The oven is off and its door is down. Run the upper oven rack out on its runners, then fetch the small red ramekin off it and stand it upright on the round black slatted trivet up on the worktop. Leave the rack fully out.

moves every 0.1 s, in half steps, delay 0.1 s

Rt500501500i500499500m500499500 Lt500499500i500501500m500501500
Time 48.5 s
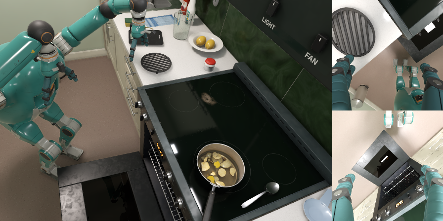C548 R416657408500600500538500593126t500425646i512574647m488574647e369634364 L484668493500600500461500408126t500575645i512426647m488426647e443644546

R511510494503502498500t500509500i500491500m500491500 L502504486499500498500t500491500i500509500m500509500
R527528486507504492500t500512500i500488500m500488500 L502510463498500494500t500488500i500512500m500512500
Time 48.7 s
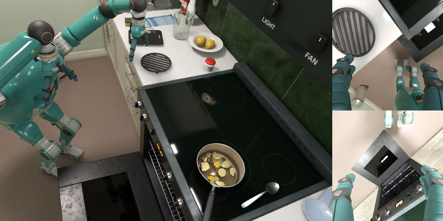C548 R417657408500600501538499592126t500427646i512571647m488571647e369635364 L484668492501600499461500408126t500573646i512428647m488428647e443644545

R546546477511508489500t500511500i500489500m500489500 L503514442497502492500t500489500i500511500m500511500
R558556473516510485500t500508499i500490499m500490499 L505518428495502491500t500497501i500502501m500502501
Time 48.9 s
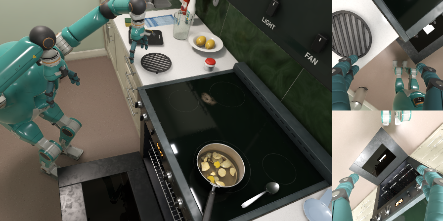C548 R422662406504600505541494591109t500436646i512562647m488562647e369638361 L484669486504600498461500408110t500564646i512437647m488437647e444644543

R562564469518512481500t500507500i500489500m500489500 L505520418495502486500t500485502i500511502m500511502
R565570467520512480500t500506500i500489500m500489500e485544458 L504522411492502483500t500500499i500502500m500502500
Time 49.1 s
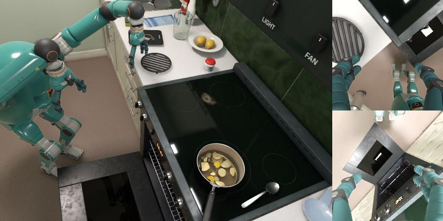C548 R429669403512599512544485588099t500440646i512557647m488557647e368643356 L485672477508600496460500408107t500562647i512438648m488438648e445644538

R565574467521514478500t500506500i500488500m500488500e481546459 L504522408491502482500t500500499
R567574468523514477500t500507500i500489500m500489500e482550461 L506524409490502480500t500500499i500500499m500500499
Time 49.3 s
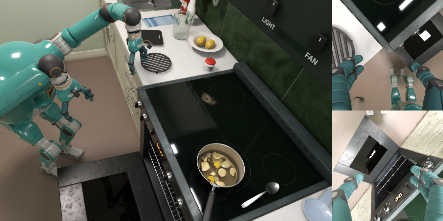C548 R437677399520596519547474584089t500444646i512550647m488550647e367648352 L486674466515599493459500409101t500560646i512442648m488442648e446643534

R565576470523514477500t500507500i500489500m500489500e482550464 L506524409490502480500t500481501i500513501m500513501
R565576470522514476500t500508500i500488500m500488500 L503524409488504479500t500494500i500504500m500504500
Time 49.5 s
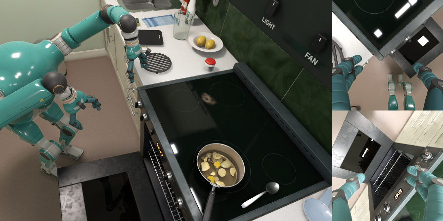C548 R445686396529592526549462579078t500448646i512543647m488543647e365654348 L486677456522597489459499409095t500556647i512444648m488444648e447643529

R564576471523516474500t500509500i500488500m500488500 L503524409488504479500t500505499i500496499m500496499
R562576472524516476500t500509500i500488500m500488500 L506524409487504477500e512516453
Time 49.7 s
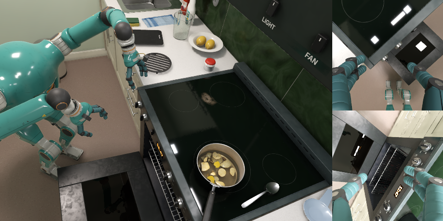C548 R452694393539586532549451572067t500453646i512537647m488537647e363660345 L487680446530594485457499410089t500552647i512447648m488447648e447644524

R563576474524516476500t500509500i500488500m500488500 L504526408489504476500e509516453
R564576475522514476500t500509500i500488500m500488500 L504526408489504476500e502508450
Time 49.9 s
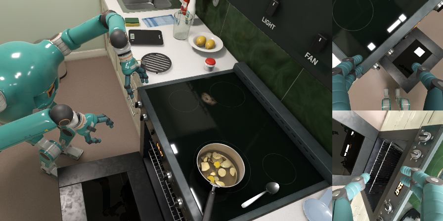C548 R459702391548579537549441564055t500458646i512530647m488530647e362665342 L487682436538590480456499410102t500560646i512441647m488441647e448646519

R561576478522514476500t500512500i500494500m500494500 L504524408487504477500
R562576479523516477500t500512500i500495500m500495500 L504524411487504477500
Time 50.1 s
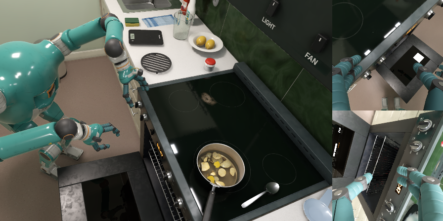C548 R467710388557572540546431556043t500464646i512524647m488524647e363671341 L488685425545586475454499411103t500560646i512440647m488440647e448647512

R564578481524516476500t500512500e516552495 L506524409489502476500t500501500
R563578484524516476500t500504499i500495499m500495499 L506524409489502476500
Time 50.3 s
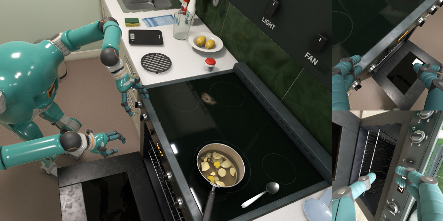C548 R474719386565562543543423546034t500471646i512522647m488522647e365677340 L489688415552580472453499412103t500561646i512440647m488440647e448648506

R566580487522516476500t500514495i500487496m500487496 L506524409487504477500
R568580490522514476500t500503499i500498499m500498499 L506524409487504477500e487518434
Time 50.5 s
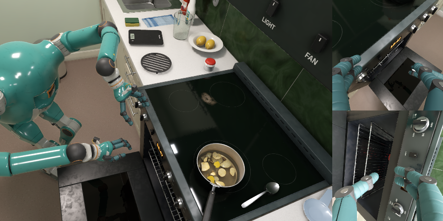C548 R481727385573552544539415537027t500475645i512519646m488519646e368685340 L489690405558574467452499412104t500561646i512440647m488440647e447651499

R569580494523514477500t500513497i500492498m500492498 L506524409490504477500e480518429
R569580497523514477500t500498502i500506502m500506502 L504522411491504479500e478524429
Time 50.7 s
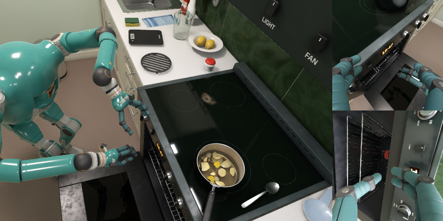C548 R489736384579542544533410527019t500480644i512516645m488516645e372697342 L490693394564568464451500413104t500561646i512440647m488440647e445653490

R565574502520514480500t500498502 L505520418492502483500
R558566506516512482500 L506518429492502486500
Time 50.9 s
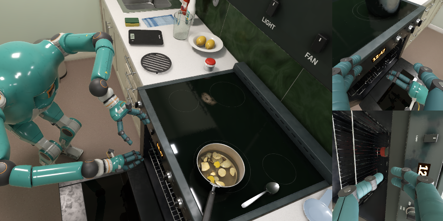C548 R497744383584532543527405518020t500480644i512518646m488518646e375712347 L490695385568563461450500413104t500561646i512440647m488440647e442656482

R547552509513510487500 L503514442494502489500
R535542509510508490500 L501510456497502492500
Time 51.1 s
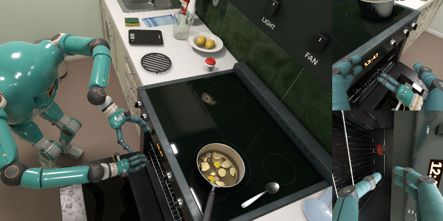C548 R502750384588526541523403512025t500478645i512520647m488520647e378723353 L491697378570559460450500414104t500561646i512440647m488440647e440660476

R523524507 L499504473496502495500
L500504490
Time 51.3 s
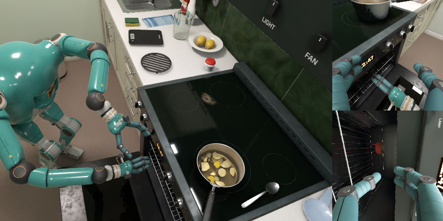C548 R505753384589522540520403509025t500478646i512520647m488520647e380729357 L491698375570557458449500414104t500561646i512440647m488440647e438662473

hold
L500500500
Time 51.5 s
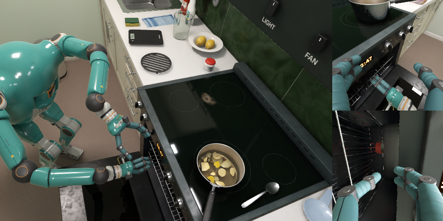C548 R505753384589522540520402510025t500478646i512520647m488520647e380729358 L491698375571557458449500414104t500561646i512440647m488440647e438662473

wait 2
R500502500 L500502500
R500510500503500500500e498518504 L500510500e507522499
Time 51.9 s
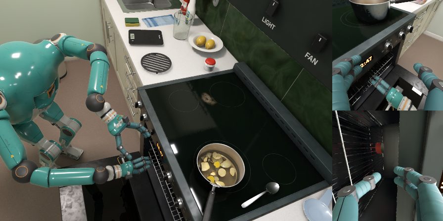C548 R505753384589522540520402510025t500478646i512520647m488520647e380729358 L491698375571557458449500414104t500561646i512440647m488440647e438662473

R500522503e497542510 L499524498e518552501
R500536503e497560512 L502538499e523576500
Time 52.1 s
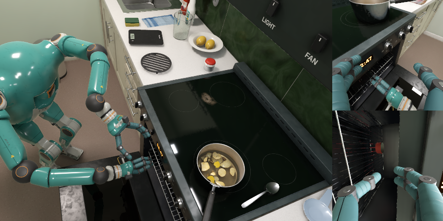C548 R505754384589522540520402509025t500478646i512520647m488520647e379734359 L491700374570557458449500414104t500561646i512440647m488440647e440668473

R501544502e497570515 L502546499e524586499
R501554502e498578520 L500556500501500502500e523592497
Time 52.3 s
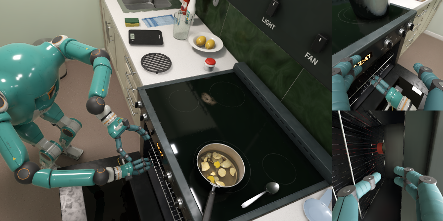C548 R505759384589522540520402509025t500478646i512520647m488520647e379741360 L491704374570557458449500414104t500561646i512440647m488440647e443677473

R501552502e499570516 L500552500e518584496
R500544500500500500500e501560507 L499546498e515574496
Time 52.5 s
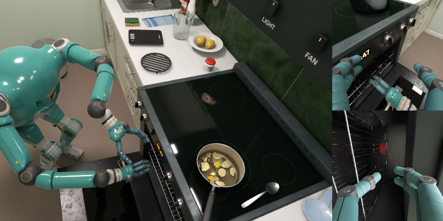C548 R505765384589522540520402509025t500478646i512520647m488520647e379750362 L491711375570558459449500414104t500561646i512440647m488440647e445687473

R500538500e500554503 L499540498e512568496
R500538500e500552500 L499540498e512566496
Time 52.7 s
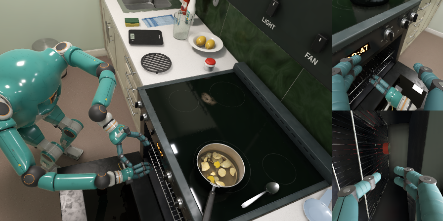C548 R505770384589522540521403509025t500478646i512520647m488520647e379756363 L491715374570558458449499414104t500561646i512440647m488440647e447695473

R501538502e500552500 L500538497e511566494
R500538500e500554500 L499540498e509568493
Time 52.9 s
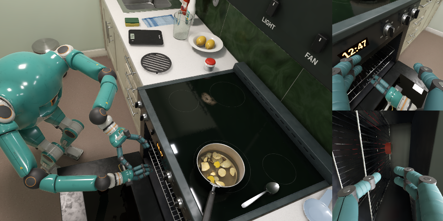C548 R505774384589522540521403509025t500478646i512520647m488520647e379761363 L491720374570558458449499414104t500561646i512440647m488440647e448702472

R500540500e500554500 L499542498e509570493
R501538502e502552499 L500538500e509568493
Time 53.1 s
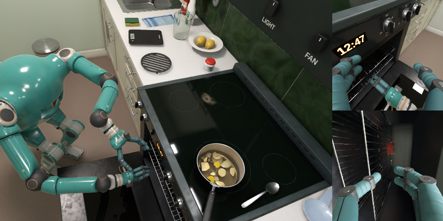C548 R505779384589522540521403509025t500478646i512520647m488520647e379767363 L491724374570558458449499414104t500561646i512440647m488440647e449710471

R501536502e502550496 L500536500e508566491
R500534500e502552496 L499536498e507568489
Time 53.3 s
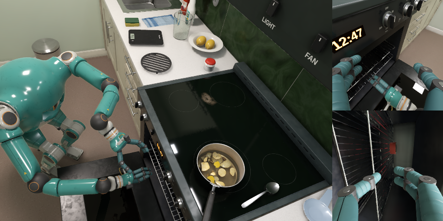C548 R505783384589522540521403509025t500478646i512520647m488520647e379773362 L492729374570558459449499414104t500561646i512440647m488440647e450717470

R500536500e500556497 L499538498e505578486
R500534500e502556499 L497536500500500497500e502582483
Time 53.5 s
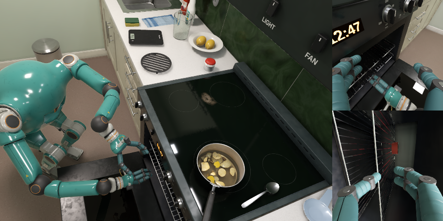C548 R505787384589523540521403509025t500478646i512520647m488520647e379779362 L491733374570558458449499414104t500561646i512440647m488440647e451726469

R501528502e502554496 L497528500e498576481
R500514500e502544493 L496514498e494564479
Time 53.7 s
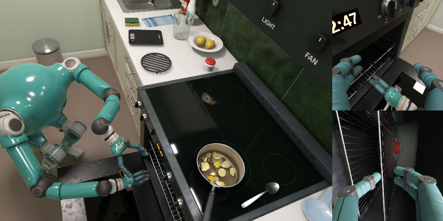C548 R505791384589523540521403509025t500478646i512520647m488520647e379785362 L491736374571558459449500414104t500561646i512440647m488440647e451734467

R500502500500500497500e502524499 L497504500e488544481
R500496500e500506503 Le491518492
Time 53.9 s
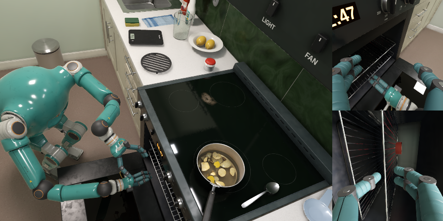C548 R505792384589522539521403509025t500478646i512520647m488520647e379788361 L491738374571558459449500414104t500561646i512440647m488440647e450739464

Re500500503
L500504500500500500500
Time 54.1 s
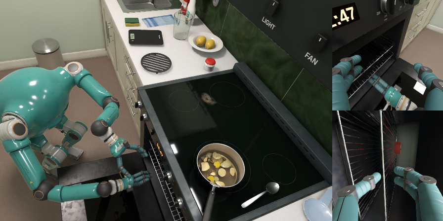C548 R505791384589521539519402509025t500478646i512520647m488520647e379788361 L491737375571557459449500414104t500561646i512440647m488440647e449739464

hold
hold
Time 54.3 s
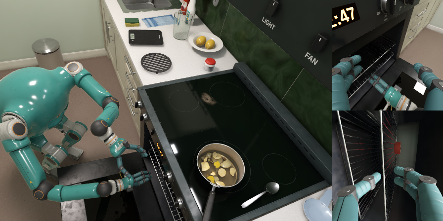C548 R505792384589521539519402509025t500478646i512520647m488520647e379788361 L491737374571557458449500414104t500561646i512440647m488440647e449740464

hold
hold
hold
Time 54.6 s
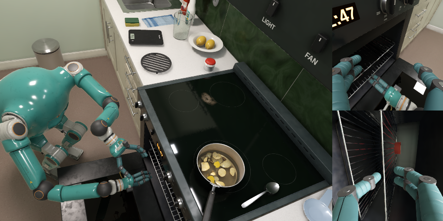C548 R505792384589521539520402509025t500478646i512520647m488520647e379788361 L491737374571557458449500414104t500561646i512440647m488440647e449740464

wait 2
R513508507t500503500i500497500m500497500
R531514517t500508497i500494498m500494498
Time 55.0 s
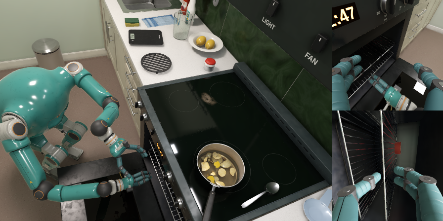C548 R506793385589521540520402509025t500478646i512520647m488520647e380788362 L491737375571557458449500414104t500561646i512440647m488440647e449740464

R543518522t500503500i500497500m500497500
R551520524t500509497i500493498m500493498
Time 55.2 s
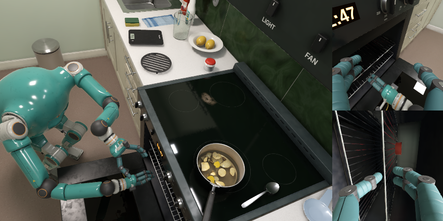C548 R511795387589521540520402509016t500483644i512517646m488517646e385788366 L491737375571557458449500414104t500561646i512440647m488440647e449740464

R558520526498500501500t500498501i500501501m500501501
R558520526t500498501
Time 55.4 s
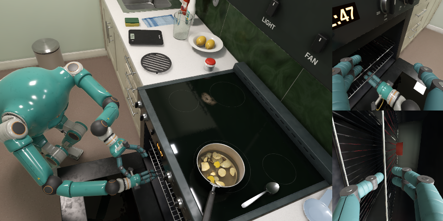C548 R518797390589522540520402509012t500486644i512514645m488514645e391787371 L491737374571557459449500414104t500561646i512440647m488440647e449740464

R551518524
R543514520
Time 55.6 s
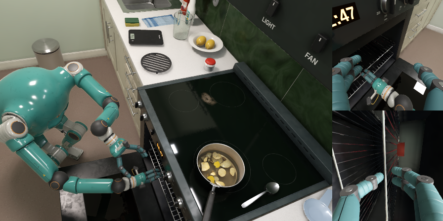C548 R523799393589522540520402509017t500482645i512517646m488517646e397784376 L491737375571557459449500414104t500561646i512440647m488440647e449740464

R532508515
R521506511
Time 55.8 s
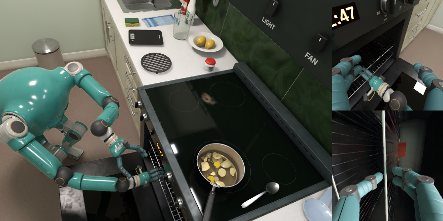C548 R527800395589522540520402509018t500482645i512517647m488517647e401782380 L491737375571557458449500414104t500561646i512440647m488440647e449740464

R511504504
hold
